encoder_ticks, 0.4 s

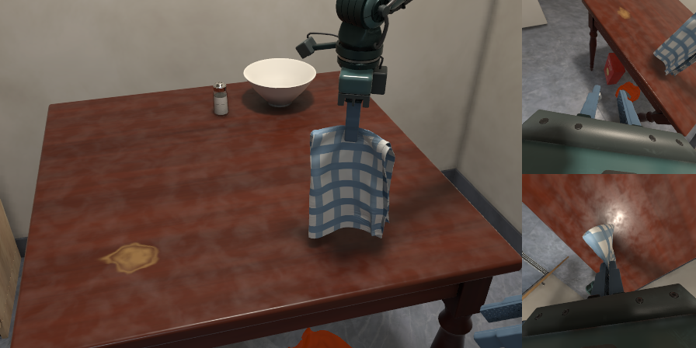R joints -38 134 31 92 -55 74 49, 477 -338 218, 0 1 -100, -44 -90 -1, 3. L joints 81 46 -84 127 -127 57 49, 456 40 170, 53 -51 -67, -66 -75 5, 32. Torso joints 312. Camera 806 381 664, -20 -80 -56, -97 24 -1
1615,3576,2399,3098,1420,2894,2609,3,2969,2573,1097,3496,605,2694,2604,32,312

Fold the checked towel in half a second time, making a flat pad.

1692,3417,2337,3143,1371,2876,2537,6,2969,2572,1097,3496,605,2695,2604,32,312
